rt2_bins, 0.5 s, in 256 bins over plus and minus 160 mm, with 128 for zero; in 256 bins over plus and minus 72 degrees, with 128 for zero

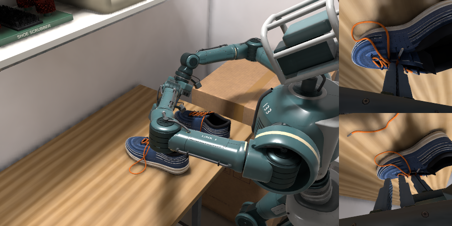R 523 -110 162, 19 57 -80, -89 44 10, 14. L 525 29 112, 26 27 -93, -70 71 1, 2. Base. Camera 24 884 919, 37 -73 -57, -90 -43 -3

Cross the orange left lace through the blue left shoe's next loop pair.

0 128 128 128 128 128 128 223 122 123 128 125 131 132 216 128 128 128
